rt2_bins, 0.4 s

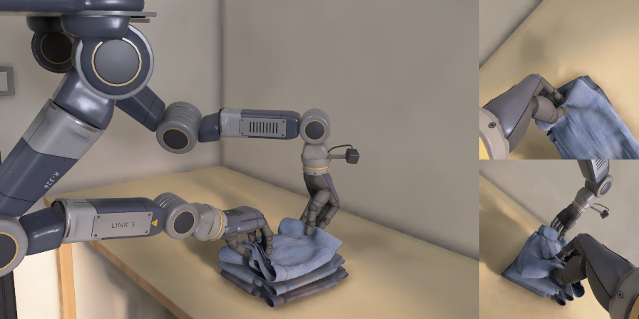R 389 -81 90, 49 11 -86, 84 19 51, 8, tips 12 29 124, 22 51 126, 1 53 128, -13 50 123, -28 49 109. L 554 -48 88, -49 -11 -86, -84 -19 51, 4, tips 18 -30 125, 22 -50 126, 3 -48 126, -13 -47 122, -28 -49 109. Base. Camera -105 -971 533, 44 86 -24, 89 -45 1

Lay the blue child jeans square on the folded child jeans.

0 128 128 125 128 128 128 255 128 128 128 128 128 128 128 128 128 128 128 128 128 128 128 128 128 125 128 128 128 255 128 128 128 128 128 128 128 128 128 128 128 128 128 128 128 128 128 128
